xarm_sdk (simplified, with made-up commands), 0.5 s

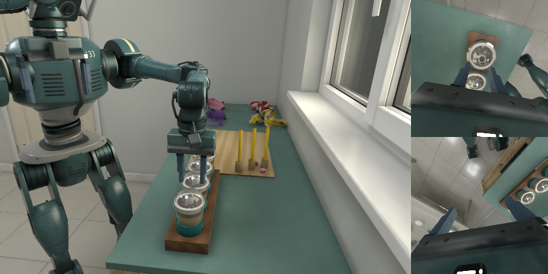R 350 -122 392, 0 0 -100, 0 100 0, 110. L 567 80 185, -1 0 -100, -80 -60 0, 42. Base. Camera 1018 -344 530, -65 67 -36, 72 70 1
right.set_servo_cartesian([349.7, -121.9, 391.7, 179.9, 0.0, -180.0])
right.set_gripper_position(850)
left.set_servo_cartesian([566.9, 79.8, 184.6, 179.7, 0.3, -53.3])
left.set_gripper_position(324)
base.move(0.0, 0.0, 0.0)

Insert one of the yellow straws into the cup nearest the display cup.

right.set_servo_cartesian([349.6, -121.3, 391.7, 180.0, 0.0, -180.0])
left.set_servo_cartesian([549.1, 192.6, 202.9, 179.6, 0.3, -53.2])
left.set_gripper_position(247)
base.move(0.1, 0.0, 0.0)
